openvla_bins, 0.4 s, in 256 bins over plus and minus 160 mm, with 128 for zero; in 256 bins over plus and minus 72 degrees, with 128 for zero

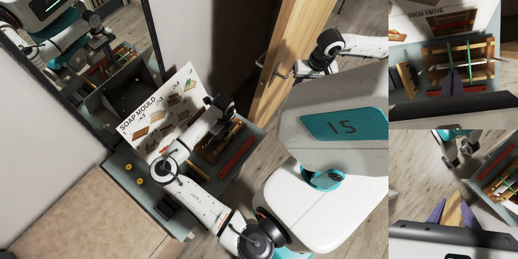R 418 -139 915, 6 46 89, -99 -7 10, 48. L 114 32 1027, 6 46 89, 65 -69 32, 4. Base. Camera 1856, -5 -46 -89

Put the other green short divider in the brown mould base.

128 128 128 128 128 128 96 128 132 135 128 128 128 0 128 128 128
